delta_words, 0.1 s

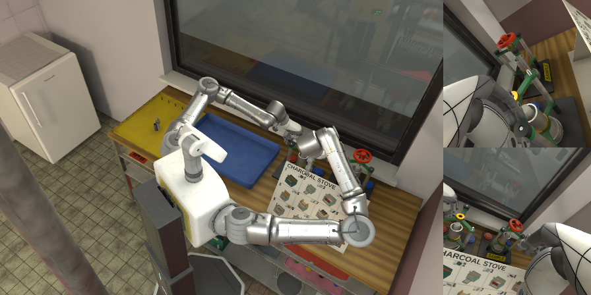R 381 1152 956, 0 100 0, 81 0 58, 104, tips 9 -10 133, 25 112 135, 6 113 135, -11 113 131. L 353 1370 1282, -1 100 0, -100 -1 10, 27, tips 15 -29 134, 25 -72 135, 7 -72 135, -11 -44 67. Base. Camera 2407, -1 74 67, 100 1 0

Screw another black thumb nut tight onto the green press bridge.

R right 0 tipaway 0t500500500m500500500r500500500 L right 2 near 2 ccw 8 close 5t500500500i500505500m500505500r500501504 B500500500
